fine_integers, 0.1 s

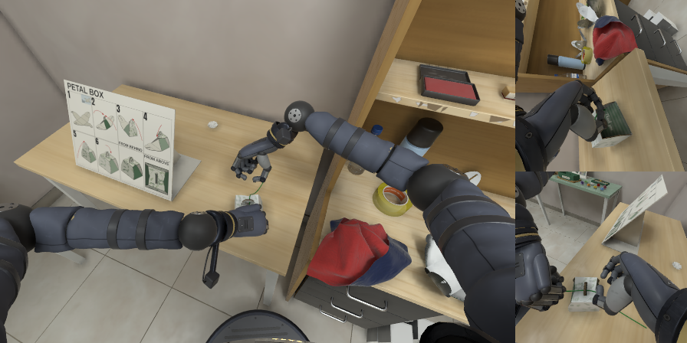R 494 0 136, -44 12 -89, 32 95 -4, 6, tips 17 32 106, 18 62 107, 6 43 74, -10 41 66, -22 39 60. L 401 -1 65, 53 1 -85, -1 100 0, 0, tips 17 -39 107, 20 -51 108, 7 -44 66, -10 -42 59, -22 -41 53. Base. Head -3 52. Camera 125 -4 652, 62 -3 -79, -5 -100 0
49437,-26,13580,-4505,-26354,-571,629,1747,3155,10640,1811,6225,10745,608,4344,7415,-971,4055,6627,-2170,3930,5961,40102,-109,6524,-85,25850,77,0,1715,-3933,10668,1983,-5082,10834,658,-4415,6597,-992,-4233,5864,-2193,-4100,5306,0,0,0,-506,9063

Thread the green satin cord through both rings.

49756,-925,15234,-6647,-26122,-854,654,1756,3204,10673,1805,6274,10728,604,4358,7440,-972,4058,6641,-2154,3930,5964,37531,-848,5226,-102,26605,11,0,1814,-4371,10466,2034,-4668,10558,659,-4367,6654,-995,-4238,5873,-2111,-4101,5240,4,0,-1,-524,9047
